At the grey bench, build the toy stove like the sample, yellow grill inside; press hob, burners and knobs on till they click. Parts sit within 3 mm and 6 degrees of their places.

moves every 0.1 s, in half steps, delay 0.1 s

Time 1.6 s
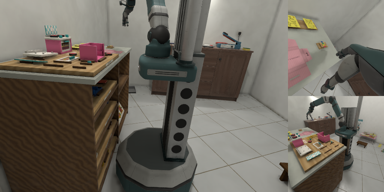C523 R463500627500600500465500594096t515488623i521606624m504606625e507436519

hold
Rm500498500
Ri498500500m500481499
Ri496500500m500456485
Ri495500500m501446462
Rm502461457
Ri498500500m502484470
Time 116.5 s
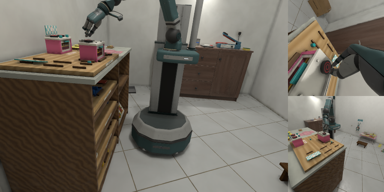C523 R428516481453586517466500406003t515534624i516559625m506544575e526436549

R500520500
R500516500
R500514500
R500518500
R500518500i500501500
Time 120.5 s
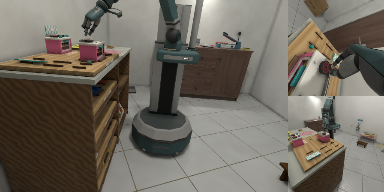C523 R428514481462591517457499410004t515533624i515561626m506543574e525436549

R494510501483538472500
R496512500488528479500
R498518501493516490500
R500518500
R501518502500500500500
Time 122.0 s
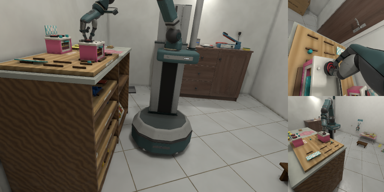C523 R428519481486598511432499426004t515534624i515561625m506543574e520439547

Ri500498501
R500542500
R501546502t501499501
R501550502
R501552502
R499556503t502499501
hold
Ri500499499
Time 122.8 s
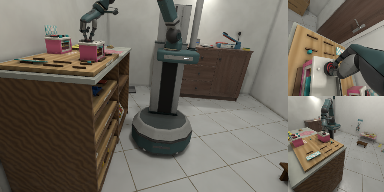C523 R428518481486598510432498426003t514534624i515560626m506543574e520439547

hold
Ri500499499
R498552501t503498501
R498540501
R498528501505498496500
R498516501
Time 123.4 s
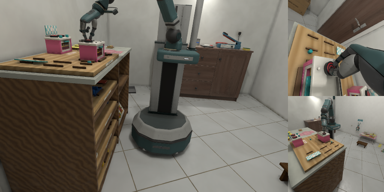C523 R428518481487599511432500426003t515534624i515561625m506543574e520439547

R499508503503500497500t503498501i500498500
R499506503
hold
hold
R501492502t501490500i500507500
R501478502t501487500i500510500
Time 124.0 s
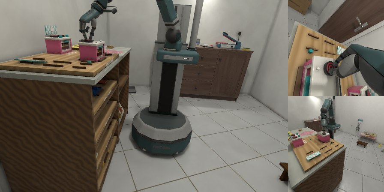C523 R428518481489599513433502426003t516533625i516560625m506543574e520439546

R500466500t499491499
R500468500t498498499
R500482500
R500494500t499502500
hold
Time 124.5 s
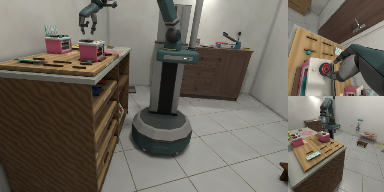C523 R428512481489599513433502426018t516523624i516569625m506543574e521438547

hold
R505482515501500502500t500494500i500506500
R509466535502500504500t500487500i500513500
R521464565502500505500
R528474591505502506500
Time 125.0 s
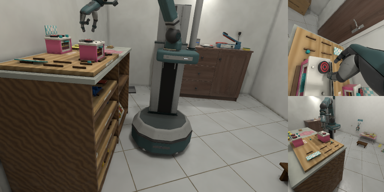C523 R429508485488598513433502426026t515519624i516576625m506543574e524436550

R533486608505504506500
R534500614508504507500
R531518609508504507500
R528536601507506506500
R525554590507506506500
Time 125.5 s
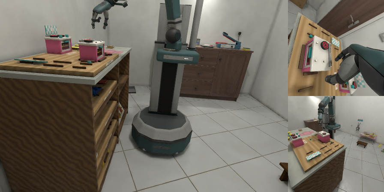C523 R437506512481596518431500428036t515511624i516582625m506543574e540429563

R519566577506504504500
R514578561506504504500
R511584550503504503500
R510586542503504503500
R510584537503504501500
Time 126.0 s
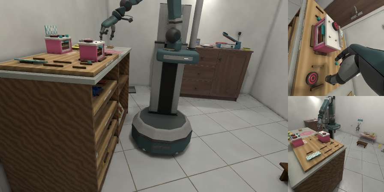C523 R442524530478595523427500431037t515511624i516582625m506543574e544428567

R509570529503502501500
R505552522503502501500
R504528514
hold
hold
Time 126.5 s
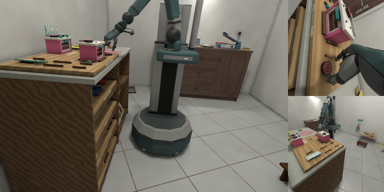C523 R444540537477594526426500433037t515511624i516582625m506543574e537430565

hold
R500512500
R500524500
R499528498
R499522498
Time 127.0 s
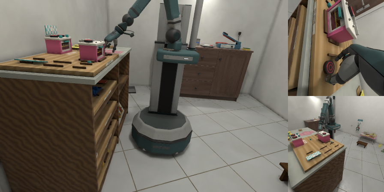C523 R444544537477594526426501433037t515511624i516582625m506543574e535430565

R500512500
hold
R500500500
hold
Rt500506500i500495500
hold
Ri500495500
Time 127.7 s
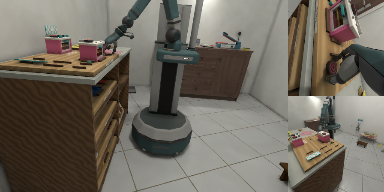C523 R444546537477594526426500433035t515513624i516581625m506543574e533431564

Rt500504500i500495500
Ri500495500
Rt500504500i500495500
Ri500497500
Rt500508499i500493499m500500497
R500498500t501512498i501489498
R497476493t501511498m500500497
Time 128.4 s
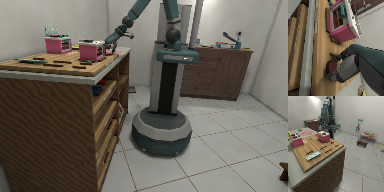C523 R444546537477594526426500433026t515519625i515575625m506543573e533431564

R493450485500498500500t500513498i501487498m500500497
R491420475500496500500m500500497
R487400466500494500500m500500497
R481394452500490500500t501512498m500500497
R474402437500488500500
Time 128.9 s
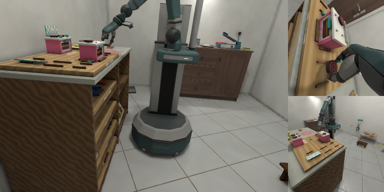C523 R442527531476594525429500430025t515519624i515574625m506543568e541429566

R468428418500486500500m500500497
R461458403500484500500
R461488403500484500500
R467506412500486500500m500501498
R478522436
